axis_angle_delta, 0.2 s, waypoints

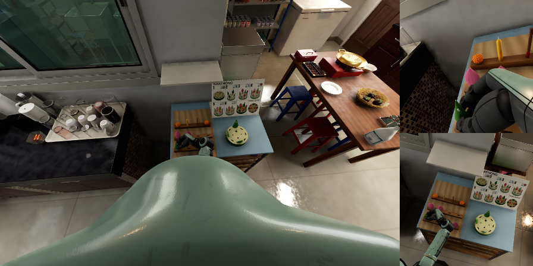R 514 114 76, -19 77 -62, 96 0 -29, 7, tips 19 42 149, 31 67 150, 8 69 150, -14 49 75. Camera 97 -6 952, 50 -4 -86, -8 -100 0

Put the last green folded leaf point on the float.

position: 0.0 -0.1 2.4; rotation: 0.00 0.00 -1.00 0.5; gripper: 0.0; thumb: 0.0 0.4 -0.2; index: 0.0 -0.2 -0.1; middle: 0.0 -0.3 -0.1; ring: 0.0 0.1 -0.1
